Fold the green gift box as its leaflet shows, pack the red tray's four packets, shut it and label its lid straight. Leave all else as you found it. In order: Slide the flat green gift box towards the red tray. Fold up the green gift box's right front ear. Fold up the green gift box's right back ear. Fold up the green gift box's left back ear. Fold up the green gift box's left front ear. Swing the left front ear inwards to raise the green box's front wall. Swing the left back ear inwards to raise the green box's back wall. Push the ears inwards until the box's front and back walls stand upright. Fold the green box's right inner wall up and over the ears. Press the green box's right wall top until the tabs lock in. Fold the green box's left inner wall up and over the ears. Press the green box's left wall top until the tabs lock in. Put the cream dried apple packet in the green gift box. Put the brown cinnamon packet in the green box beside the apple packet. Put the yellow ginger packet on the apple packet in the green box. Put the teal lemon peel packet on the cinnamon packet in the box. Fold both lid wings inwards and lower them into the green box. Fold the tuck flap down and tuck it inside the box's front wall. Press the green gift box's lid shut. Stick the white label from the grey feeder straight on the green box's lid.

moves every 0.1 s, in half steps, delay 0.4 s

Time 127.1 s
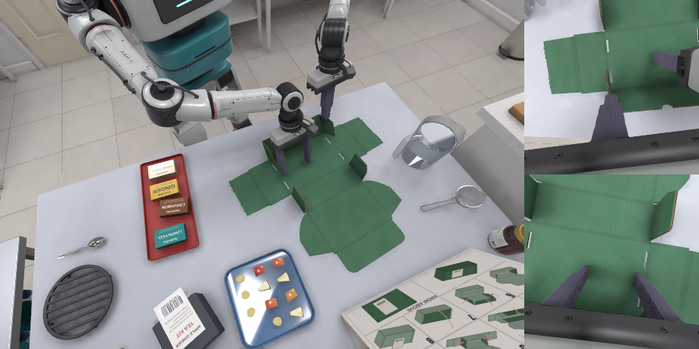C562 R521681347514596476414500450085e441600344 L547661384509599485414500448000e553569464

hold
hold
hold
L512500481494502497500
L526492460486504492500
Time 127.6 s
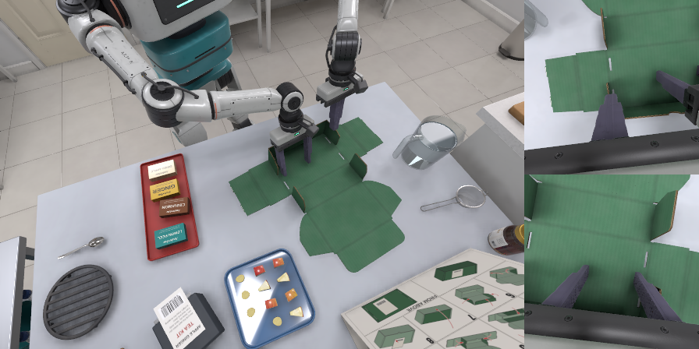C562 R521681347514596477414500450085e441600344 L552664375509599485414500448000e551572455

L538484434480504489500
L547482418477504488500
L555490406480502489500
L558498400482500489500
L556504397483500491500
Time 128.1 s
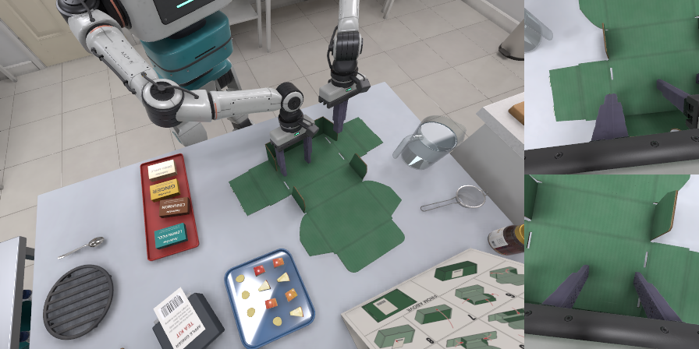C562 R521681347514596477414500450085e441600344 L556662369512597479413500450000e551572455

L557506398486500492500
L552516410486500492500
L543528422487500494500
L526546453493500495500
L508564486
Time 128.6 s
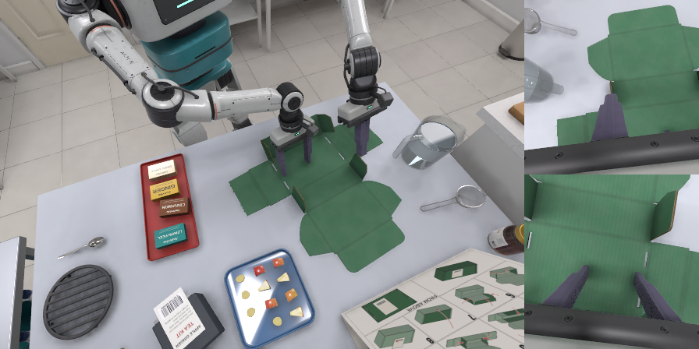C562 R521681347514596477414500450085e441600344 L570660344521590463413500451000e545579442

L493544516503500501500
L480504534509500504500
L476474543514500508500
L471472549520500511500
L468478553518500511500
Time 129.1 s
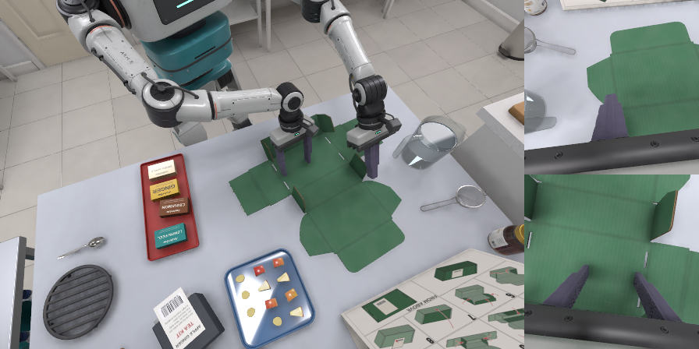C562 R521681347514596477414500450085e441600344 L576670332524587457413500451000e533592427

Re497514502 L464490558e532458544
L465506564
L462518566504500502500
L466530561
L471538554504500502500
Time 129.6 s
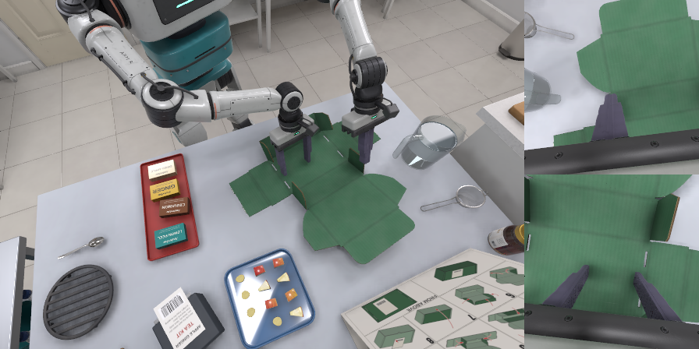C562 R521681347514596477415500448085e441600344 L570661342519592466413500451000e541583435

L479546540
L488550528
L496548516
hold
hold
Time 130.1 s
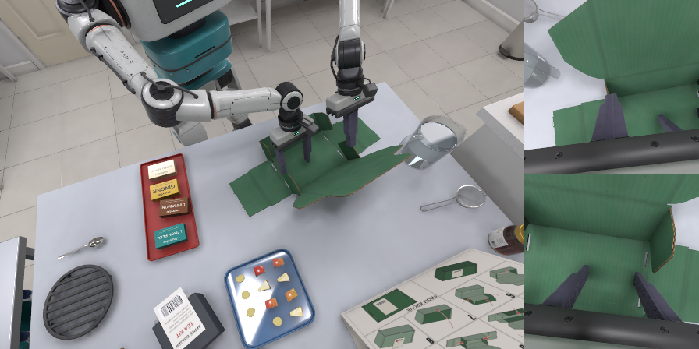C562 R521681347514596477415500448085e441600344 L561660356520591464413500451000e549575450

hold
L505534501
L504530502
L501528506
L497528511
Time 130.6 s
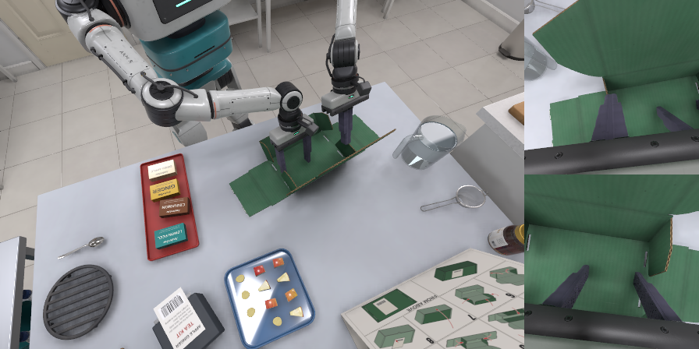C562 R521681347514596477415500448085e441600344 L559662358519592465413500451000e550575452

L497528511
L498526508
L500524507
hold
L503520501
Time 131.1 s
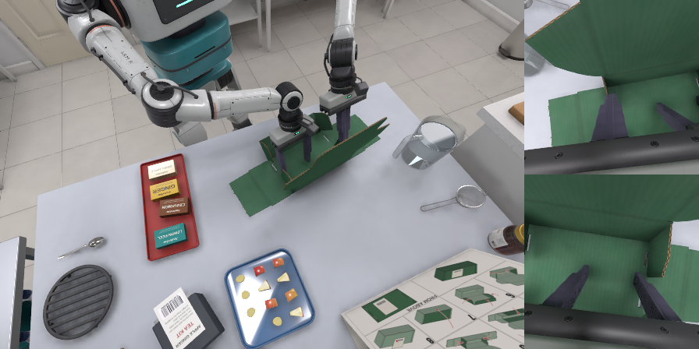C562 R521681347514596477415500448085e441600344 L558663361519592466413500451000e550575453

hold
hold
hold
R494512501503502501460 L503520498
R492490507503502501460 L503522498
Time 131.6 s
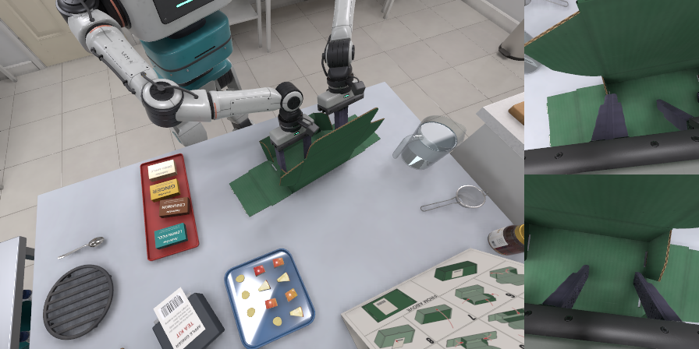C562 R521681347514596477415500448085e441600344 L557665362519592465413500451000e551575454

R487456514503500501460
R482422517503500498500 L501516502
R465414520507500496500
R450416522511500496460
R434428526514498497460
R422446533515498498460
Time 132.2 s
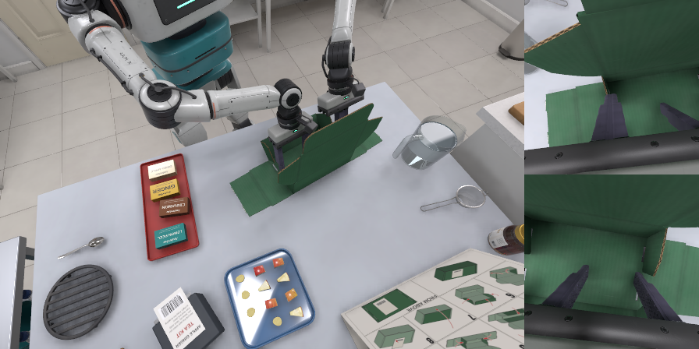C562 R519676349514597478414500448085e439598342 L557665362519592465413500452000e551575454

R413476538516498500460e431490464
R415504537515498503473
R445532525512500505500
R481548506507500505500
R508536482507498505500
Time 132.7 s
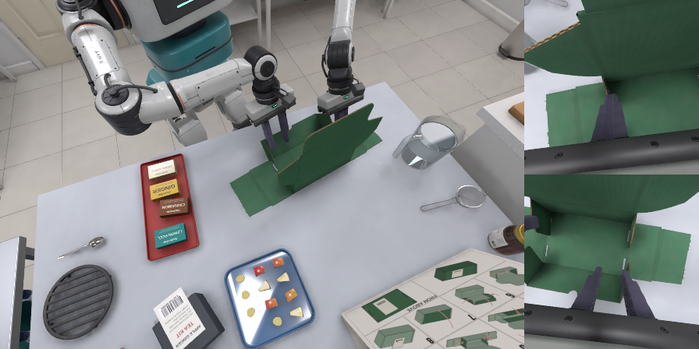C562 R504656356518597487415509448027e425590330 L557665362519592465413500452000e551575454

R524514461507498505500
R529504451507500505500
R529508451507500505500
R529512451506500503500
R530514453506498503500
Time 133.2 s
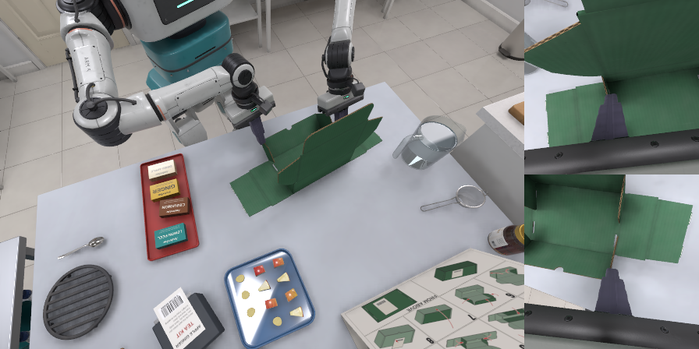C562 R493662360516599497416512448000e416593327 L557665362519592465413500452000e551575454

R529516454505498504500
R526518460
R523520464501500502500
R520522470503500501500
R511528480
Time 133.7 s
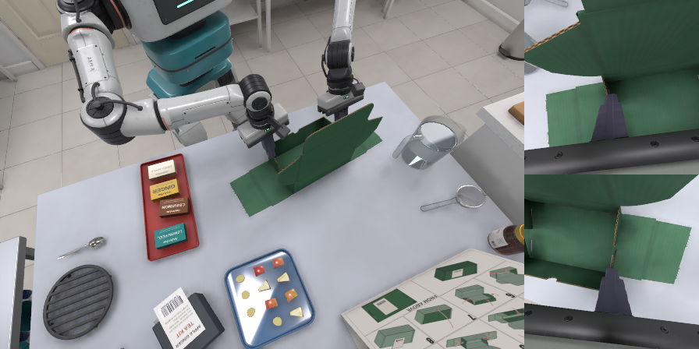C562 R500663347512599504416513448000e419593328 L557665362520592465413500452000e551575454

R504532491 L499514503
R501530495 L499498503
L499484505
L501480513500494500500
L502488527497490499500
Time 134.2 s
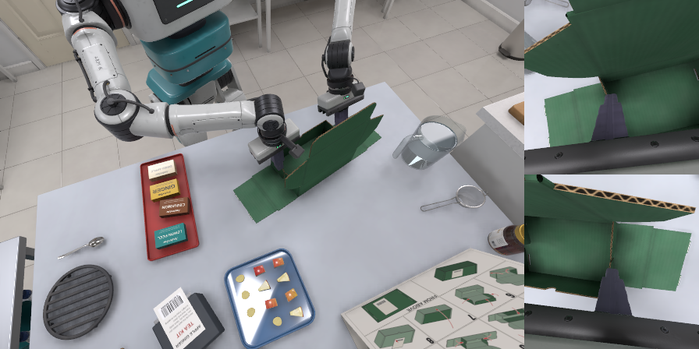C562 R506666339511599508416513448000e424595331 L558665362520591465413500451000e551575454

L503496521
hold
hold
hold
L511496487500498500500
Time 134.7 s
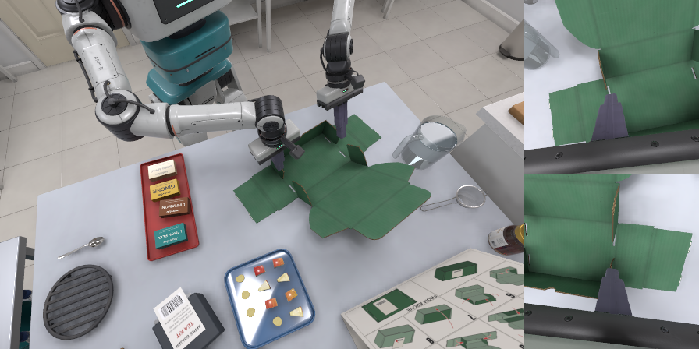C562 R506666339511599508416513447000e424595331 L557662366521591465414500448000e552573458

L523486471500496500500
L538476450500492500500
L551472436500492500500e481500446
L558482421499494498500e473512433
L561500414496498498500e467528422
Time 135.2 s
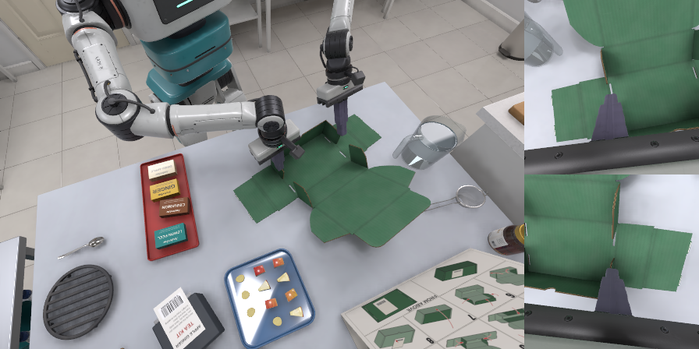C562 R506666339511599508416513447000e424595331 L558661366522591465415500447000e552572459

L553526424499500498500
L541542442500500500500
L516544475503500501500
L495534507
L482514529
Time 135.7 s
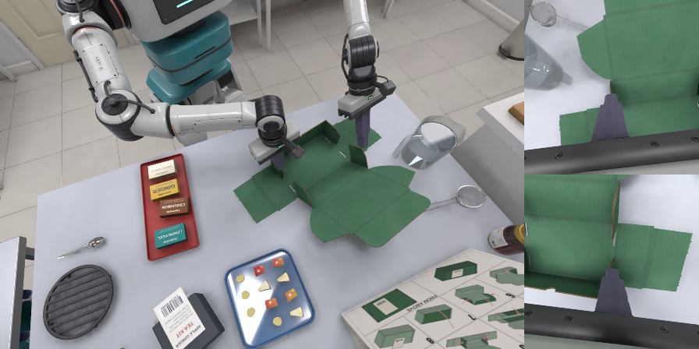C562 R506666339511599508416513447000e424595331 L571656348524591465418500443000e546575443

L477498541
L471498546
L469506546
L469516543
L473522538
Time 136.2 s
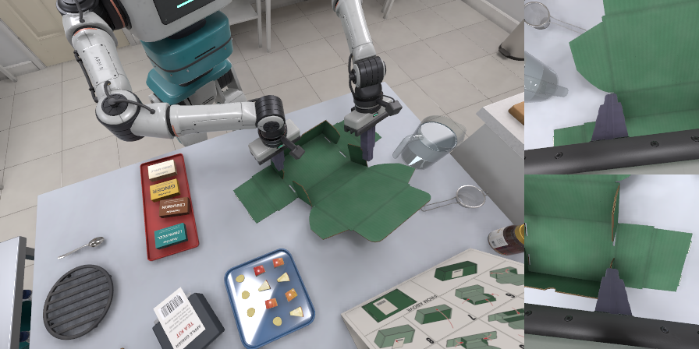C562 R506666339511599508416513447000e424595331 L573663344524591466418500443000e543581438

L482528529
L491528517
L497524506
L499522503
hold
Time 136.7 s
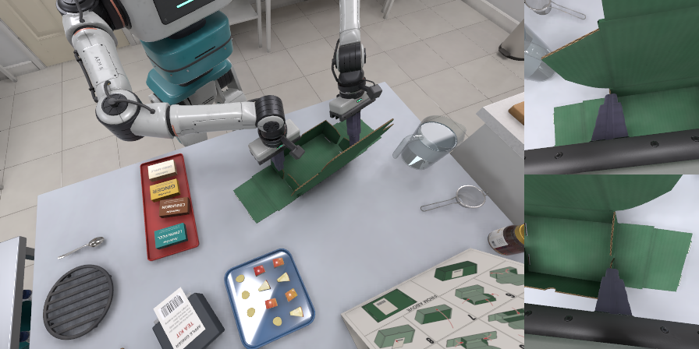C562 R506666339511599508416513447000e424595331 L565662356524591466418500443000e549575449

hold
R503514498498496501500 L499524503
R507502500498490501500 L499528503
R511502496497492499500
R514504488
R515508482
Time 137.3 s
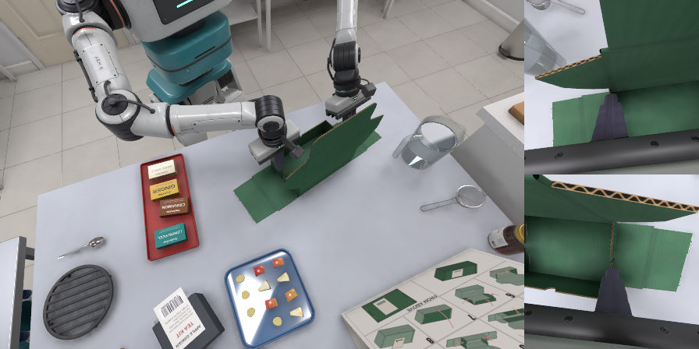C562 R506666339511599508416513447000e424595331 L564663358525590465418500443000e549575451

R517512481
R518516483
R515518487
R512520493
hold
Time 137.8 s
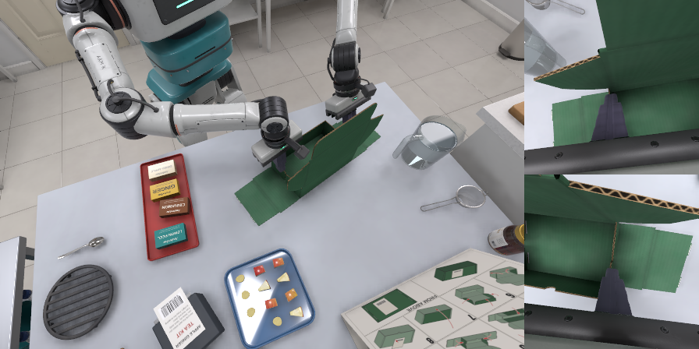C562 R507666338509599507419512443000e426594332 L564663358525591465418500443000e549575451

hold
R503512501499496498500
R496504509499488498500
R489496518
R485492522
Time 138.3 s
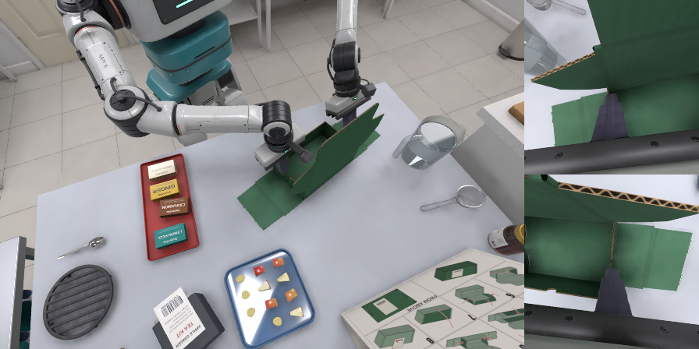C562 R509666335509599508419512442000e428594333 L564663358525590465418501443000e549575451

R482490524
R478488526
R475490528
R474490527
R474490527
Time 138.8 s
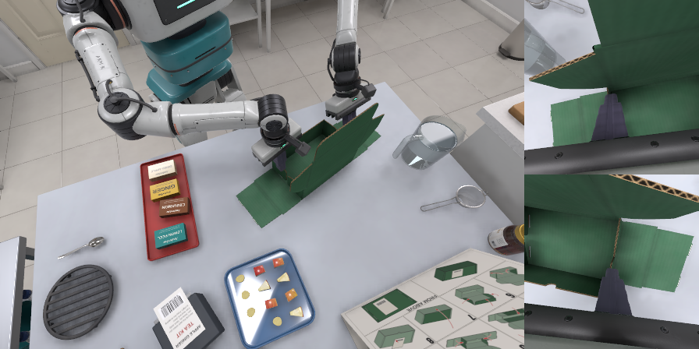C562 R507664339510599507423512438000e425594331 L564664358524591465418500443000e550575451

R475490526
R484488516 L502524503
R493484504
R502486492
R509490483
